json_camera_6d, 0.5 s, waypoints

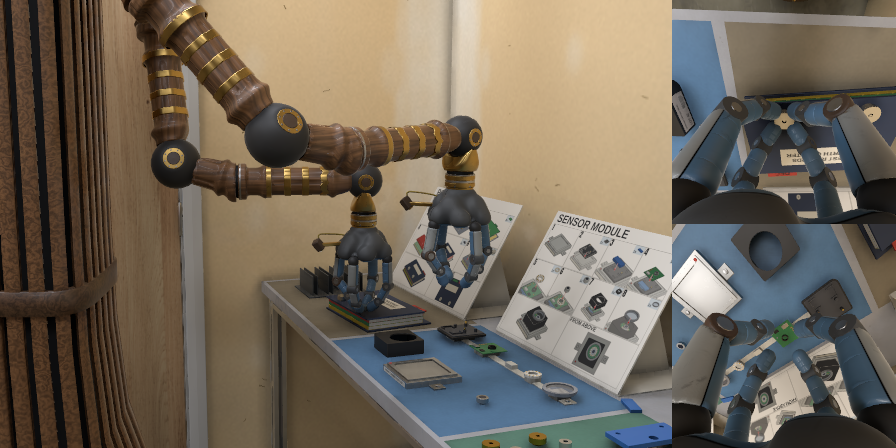R 245 105 1644, -1 99 17, 90 -7 42, 40, tips 0 -30 179, 30 0 179, 0 29 178, -30 0 179. L 62 182 1851, 0 99 16, -91 -7 41, 18, tips 0 19 177, 19 0 177, 0 -18 177, -19 0 177. Base. Camera 525, 0 -99 -16
{"right": {"position": [0.245, 0.105, 1.644], "rotation": [-0.425, -0.158, 0.891, 0.905, -0.067, 0.420], "gripper": 0.040, "thumb": [0.000, -0.030, 0.179], "index": [0.030, 0.000, 0.179], "middle": [0.000, 0.029, 0.178], "ring": [-0.030, 0.000, 0.179]}, "left": {"position": [0.062, 0.182, 1.851], "rotation": [-0.413, 0.146, -0.899, -0.911, -0.070, 0.407], "gripper": 0.018, "thumb": [0.000, 0.019, 0.177], "index": [0.019, 0.000, 0.177], "middle": [0.000, -0.018, 0.177], "ring": [-0.019, 0.000, 0.177]}, "base": [0.000, 0.000, 0.000]}

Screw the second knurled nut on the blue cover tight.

{"right": {"position": [0.245, 0.105, 1.644], "rotation": [-0.426, -0.157, 0.891, 0.905, -0.066, 0.421], "gripper": 0.040, "thumb": [0.000, -0.030, 0.179], "index": [0.031, 0.000, 0.179], "middle": [0.000, 0.030, 0.179], "ring": [-0.029, 0.000, 0.179]}, "left": {"position": [0.063, 0.181, 1.851], "rotation": [-0.983, 0.023, -0.181, -0.182, -0.162, 0.970], "gripper": 0.003, "thumb": [0.000, 0.011, 0.172], "index": [0.004, 0.000, 0.169], "middle": [0.000, -0.005, 0.169], "ring": [-0.004, 0.000, 0.169]}, "base": [0.000, 0.000, 0.000]}
